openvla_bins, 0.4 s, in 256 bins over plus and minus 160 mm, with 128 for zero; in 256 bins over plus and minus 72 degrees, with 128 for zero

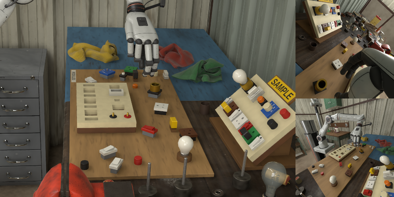R -9 -111 1760, -7 91 41, 31 41 -86, 54, tips 21 29 177, 34 104 178, 9 104 178, -14 57 94, -30 55 85. Base. Camera 755, 6 -91 -41

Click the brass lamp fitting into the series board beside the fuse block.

155 127 147 128 122 126 101 128 128 128 128 128 128 128 128 128 128 128 128 128 128 128 128 128 128
